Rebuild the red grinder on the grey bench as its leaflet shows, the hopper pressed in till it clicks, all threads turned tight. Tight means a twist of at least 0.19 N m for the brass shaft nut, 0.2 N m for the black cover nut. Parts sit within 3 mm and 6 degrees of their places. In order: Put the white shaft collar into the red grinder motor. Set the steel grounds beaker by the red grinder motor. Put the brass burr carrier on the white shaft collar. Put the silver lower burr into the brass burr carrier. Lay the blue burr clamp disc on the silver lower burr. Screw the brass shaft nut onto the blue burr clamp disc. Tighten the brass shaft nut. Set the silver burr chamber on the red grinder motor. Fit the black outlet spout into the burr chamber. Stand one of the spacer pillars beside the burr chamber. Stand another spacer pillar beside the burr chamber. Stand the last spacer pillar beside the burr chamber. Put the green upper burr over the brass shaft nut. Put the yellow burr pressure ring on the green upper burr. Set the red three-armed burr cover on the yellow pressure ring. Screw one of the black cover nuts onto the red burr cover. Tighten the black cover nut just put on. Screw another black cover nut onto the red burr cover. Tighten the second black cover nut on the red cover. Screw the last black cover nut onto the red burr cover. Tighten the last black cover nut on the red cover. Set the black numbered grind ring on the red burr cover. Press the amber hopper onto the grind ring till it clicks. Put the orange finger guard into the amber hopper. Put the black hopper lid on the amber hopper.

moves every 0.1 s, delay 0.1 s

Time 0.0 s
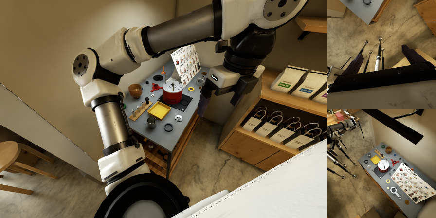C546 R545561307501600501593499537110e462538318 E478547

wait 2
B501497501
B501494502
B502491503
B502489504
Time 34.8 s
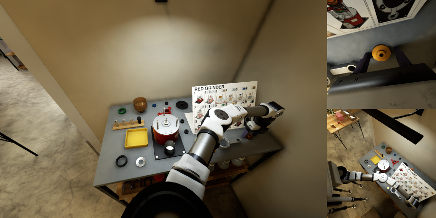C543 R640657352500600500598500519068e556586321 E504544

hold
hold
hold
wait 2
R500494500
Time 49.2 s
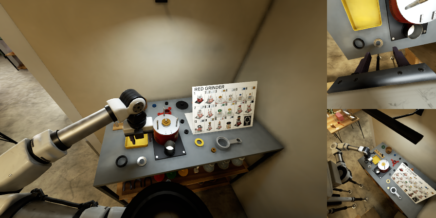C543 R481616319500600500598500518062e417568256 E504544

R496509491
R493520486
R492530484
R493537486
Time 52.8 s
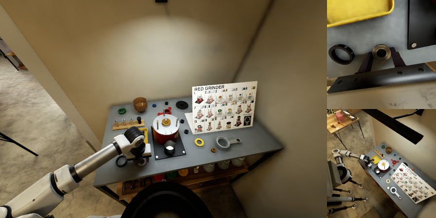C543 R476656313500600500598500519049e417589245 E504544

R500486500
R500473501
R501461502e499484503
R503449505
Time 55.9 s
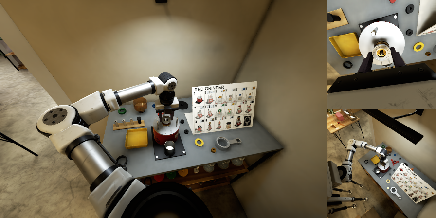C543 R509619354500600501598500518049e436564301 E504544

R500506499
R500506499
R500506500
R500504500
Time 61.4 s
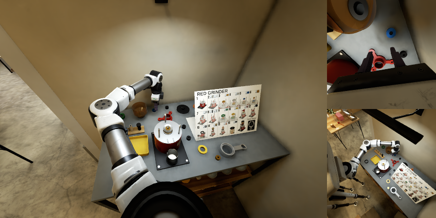C543 R492641404500600499501501600049e458575322 E504544

R492517524501482500500
R495511516502488500500
R498506509502493500500
R499503505501496501500
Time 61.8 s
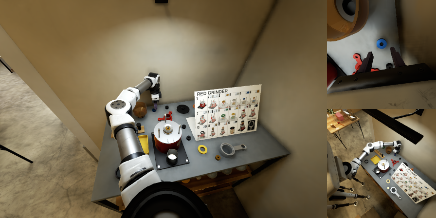C543 R490647412501600500480500598049e464579326 E504544

hold
R500500501500500500500
hold
hold
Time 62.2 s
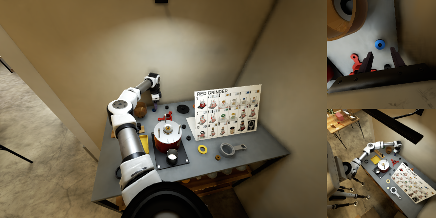C543 R490647412500600500479500598049e465579326 E504544

hold
R498504499
R495508498
R493515497
R493520497
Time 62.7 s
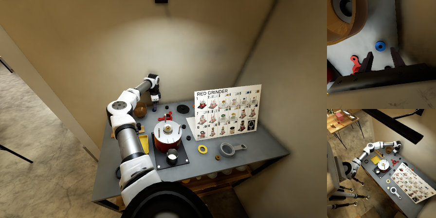C543 R489650412500600500479500598049e464580326 E504544

R495519498
R498513500
R500506500
hold
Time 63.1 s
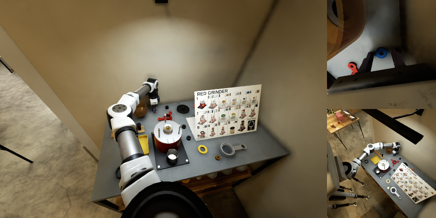C543 R487657411500600500479500598049e463584325 E504544

hold
R500500500500500500471
R500500500
hold
hold
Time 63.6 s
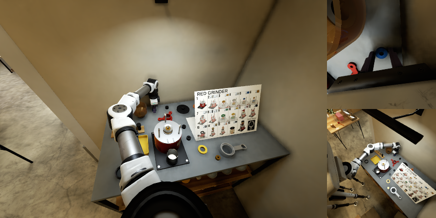C543 R487657411500600500479500598033e463584325 E504544

hold
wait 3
R500494500
R500486500
R500472499
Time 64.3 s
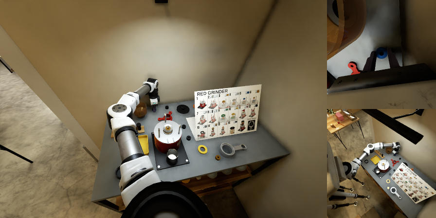C543 R487654411500600500479500598032e463582325 E504544

R502461496500501500500
R504450489500502500500
R506444481500504500500
R509444473499506500500
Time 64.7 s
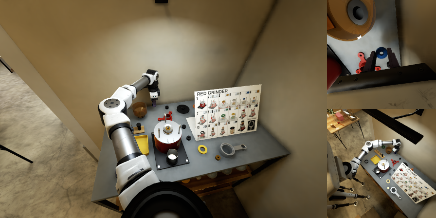C543 R488634407500600501482499598032e458571321 E504544

R512448465499507500500
R515455458499509499500
R517460452499510499500
R519466448499511499500
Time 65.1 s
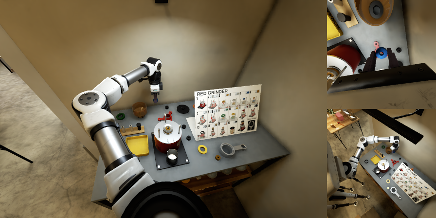C543 R494614390500600501495499600032e448559312 E504544

R519471445499512500500
R519476444499512500500
R519479445499512499500
R519483446499512499500
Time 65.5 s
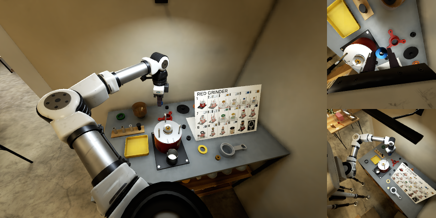C543 R502603367500600502512498599032e440552301 E504544

R519488448499511499500
R517496454499510499500
R513504462499508499500
R510514471499506500500
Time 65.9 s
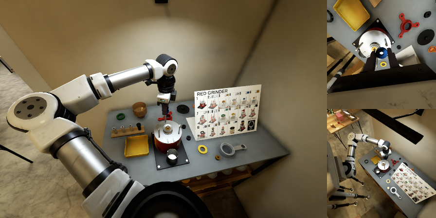C543 R508601349500600502525498597032e436549295 E504544

R508522479499505500500
R505523488
R502518495
R500512498
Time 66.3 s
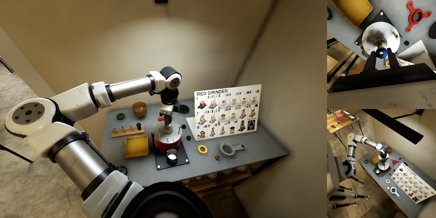C543 R511610342500600501531499595032e434553294 E504544

R500507500
hold
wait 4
R500501499
R500503499
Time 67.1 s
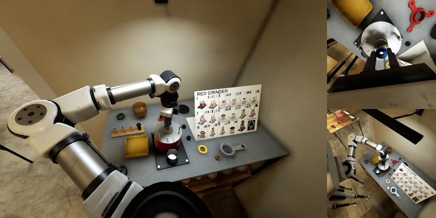C543 R511611342501600501531499595032e434554294 E504544

R500505500
R500506500
R501506500
R501505500
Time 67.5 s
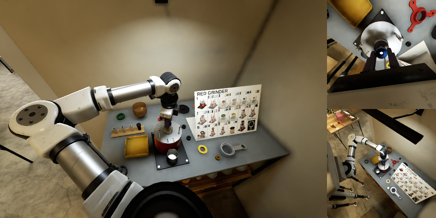C543 R511614341501600501531499595032e434555294 E504544

R500505500
R500505500
R500505499
R500505499
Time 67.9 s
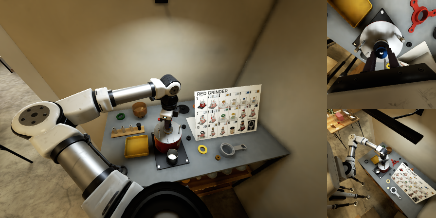C543 R511616342501600501531499595032e434556295 E504544

R500506500
R500506500
R500505500
R500505500
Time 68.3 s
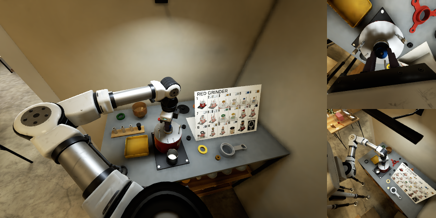C543 R511618341501600501531499595032e433557295 E504544

R500506500
R500506500
R500505499
hold
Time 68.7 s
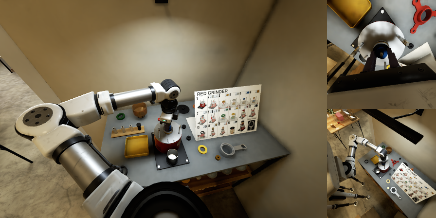C543 R511620342500600501531499595032e433558295 E504544

hold
R500500500
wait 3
R500500500500500500513
hold
hold
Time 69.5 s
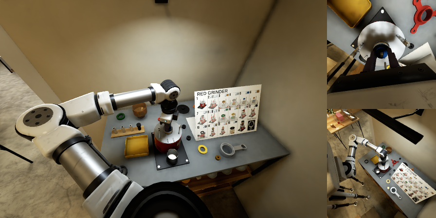C543 R511620342500600501531499595032e433558295 E504544

hold
hold
hold
R500498500
R501492500
